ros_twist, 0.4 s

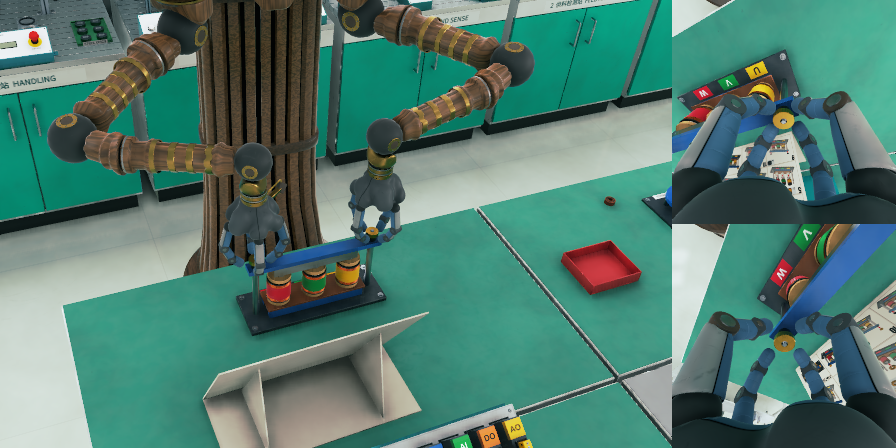R 622 -180 199, 0 0 -100, 100 -6 0, 51, tips 0 -35 179, 35 0 179, 0 35 179, -35 1 178. L 595 125 198, 1 -1 -100, -49 87 -1, 37, tips 0 28 179, 27 -3 178, -3 -28 178, -28 3 178. Base. Camera 1941 -467 1478, -71 26 -65, 30 95 6

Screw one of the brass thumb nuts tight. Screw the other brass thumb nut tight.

right_twist: {linear: {x: 0.000, y: 0.000, z: 0.000}, angular: {x: 0.00, y: 0.00, z: 0.00}}
right_gripper: {position: 0.051}
right_thumb: {thumb_x: 0.000, thumb_y: 0.000, thumb_z: 0.000}
right_index: {index_x: 0.000, index_y: 0.000, index_z: 0.000}
right_middle: {middle_x: 0.000, middle_y: 0.000, middle_z: 0.000}
right_ring: {ring_x: 0.000, ring_y: 0.000, ring_z: 0.000}
left_twist: {linear: {x: 0.000, y: 0.001, z: 0.002}, angular: {x: -0.01, y: 0.02, z: 1.42}}
left_gripper: {position: 0.048}
left_thumb: {thumb_x: 0.000, thumb_y: 0.000, thumb_z: 0.000}
left_index: {index_x: -0.002, index_y: 0.003, index_z: 0.000}
left_middle: {middle_x: 0.003, middle_y: 0.001, middle_z: -0.002}
left_ring: {ring_x: 0.001, ring_y: -0.004, ring_z: -0.001}
cmd_vel: {linear: {x: 0.000, y: 0.000}, angular: {z: 0.000}}
